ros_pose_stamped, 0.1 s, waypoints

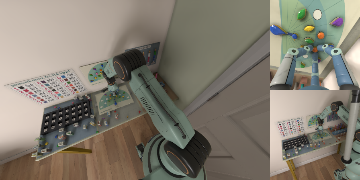R 555 154 823, 0 0 -100, 98 -22 0, 15, tips 0 -15 147, 13 8 147, -13 8 146. Base. Camera 38 180 1532, 54 -25 -81, -42 -91 0
pose: {position: {x: 0.5546, y: 0.1542, z: 0.8227}, orientation: {x: -0.781, y: -0.624, z: 0.001, w: 0.001}}
gripper: {position: 0.0145}
thumb: {thumb_x: 0.0000, thumb_y: -0.0150, thumb_z: 0.1467}
index: {index_x: 0.0134, index_y: 0.0080, index_z: 0.1465}
middle: {middle_x: -0.0128, middle_y: 0.0083, middle_z: 0.1463}
base: {forward: 0.0000, left: 0.0000, turn_left: 0.000}

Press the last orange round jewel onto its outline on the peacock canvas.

pose: {position: {x: 0.5549, y: 0.1544, z: 0.8217}, orientation: {x: -0.779, y: -0.626, z: 0.001, w: 0.001}}
gripper: {position: 0.0007}
thumb: {thumb_x: 0.0000, thumb_y: -0.0128, thumb_z: 0.1454}
index: {index_x: 0.0115, index_y: 0.0062, index_z: 0.1451}
middle: {middle_x: -0.0100, middle_y: 0.0070, middle_z: 0.1450}
base: {forward: -0.0002, left: 0.0000, turn_left: 0.000}
